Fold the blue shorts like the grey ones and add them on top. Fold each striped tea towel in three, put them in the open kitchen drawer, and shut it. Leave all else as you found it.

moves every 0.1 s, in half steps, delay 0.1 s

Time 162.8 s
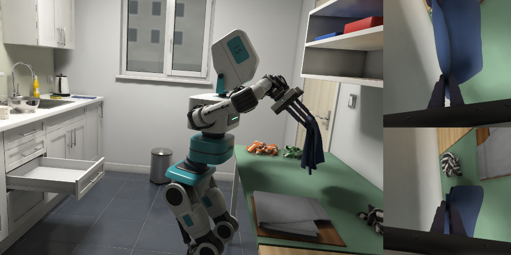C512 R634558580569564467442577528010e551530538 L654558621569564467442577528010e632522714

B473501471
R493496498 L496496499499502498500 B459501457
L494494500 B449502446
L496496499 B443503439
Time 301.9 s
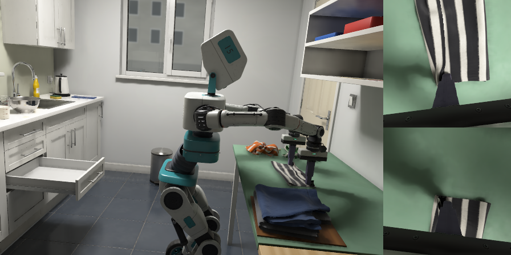C512 R655636607500600500400500504000e593552570 L657636681500600500400500505000e604568734

R512498499 L513498501
hold
hold
hold
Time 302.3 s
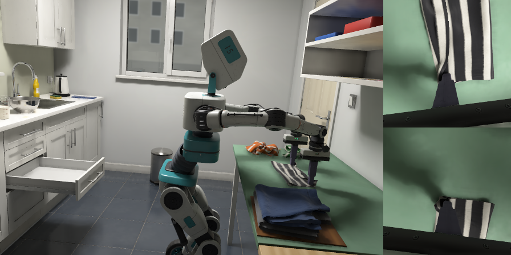C512 R657636607500600500400500504000e593552571 L659635681500600500400500505000e604568733

hold
R502498501 L502498491
R503498503 L501498483
R502498506 L500498473
R500498508 L501498468
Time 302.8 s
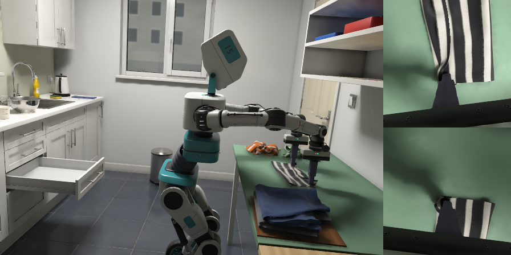C512 R658635607500600500400500504000e593552572 L659635678500600500400500505000e605568730

R500498508 L502496464
R502498508 L502496464
R502498508 L502496464
R502498508 L502496464
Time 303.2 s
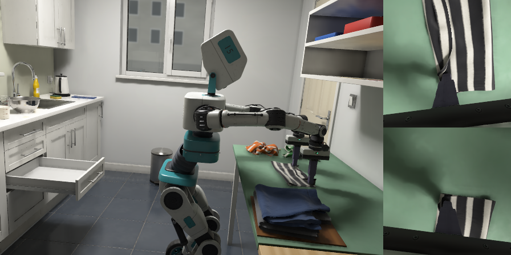C512 R658635609500600500400500504000e594552573 L659634671500600500400500505000e606568722

R502498506 L500498465
R502500506 L500498465
R502500506 L500498465
R502498506 L500498465e500492465
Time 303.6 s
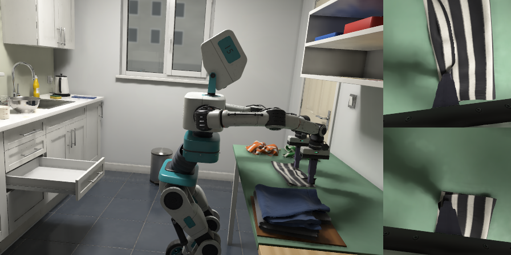C512 R658635611500600500400500504000e594552575 L660634663500600500400500505000e606567715

R502498506 L500500465e500492463
R502500506 L500500465e498496463
R502500506 L500500471e499498467
R502498506 L500498479
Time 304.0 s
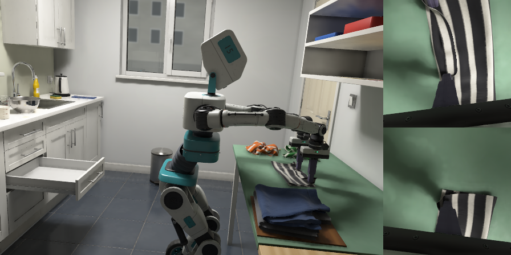C512 R659635612500600500400500504000e594552576 L660634655500600500400500505000e606566707

L501498489
L501500496
hold
hold
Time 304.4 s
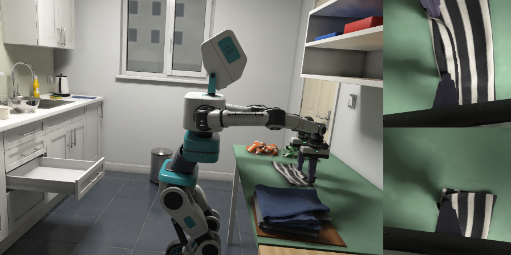C512 R659634612500600500400500504000e595552576 L660634653500600500400500505000e605566705

hold
R499490496 L500490508
R500478494 L499476517
R502466491e494478495 L497464526
R501460489500500500510e494474495 L495460533500500500510
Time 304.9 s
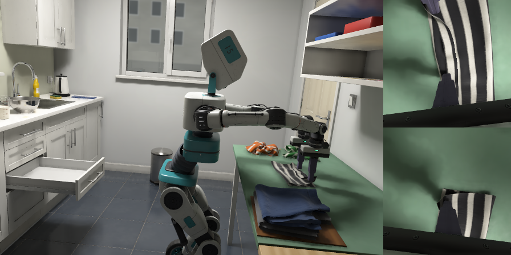C512 R659631612500600500400500504000e594550575 L660630655500600500400500505000e606564710

R499466488501500502509 L495466541500500500509
R495476489501500502518 L497476547501500502518
R495482491500500500500 L497486553
R495484491500500500518 L495488556500500500518
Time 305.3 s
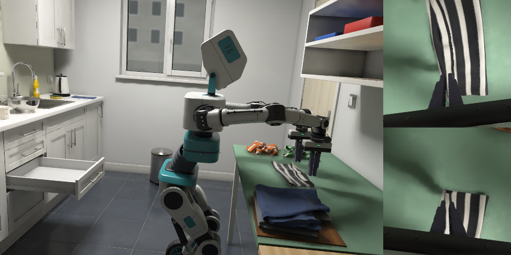C512 R658625609500600500400500504010e593546573 L659624665500600500400500505010e606562720

R494486493 L495490556
R494488493500500500506 L497492553501500502524
R496490493 L496492545501500502500e496490537
R496492495 L497494534
